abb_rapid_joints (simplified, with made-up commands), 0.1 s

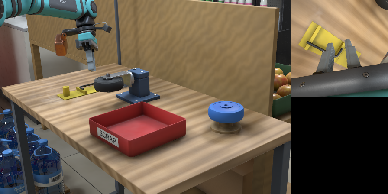R joints -56 11 92 -15 98 -107, 457 483 92, 1 -44 -90, -29 -86 41, 22. Camera 330 -959 481, 21 92 -34, 97 -23 -4
MoveAbsJ [-55.9,10.6,92.5,-15.0,98.0,-106.7], v10, fine, tool0;
g_MoveTo 22.1;

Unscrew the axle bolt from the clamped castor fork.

MoveAbsJ [-51.8,7.7,92.2,-9.6,99.3,-84.3], v300, fine, tool0;
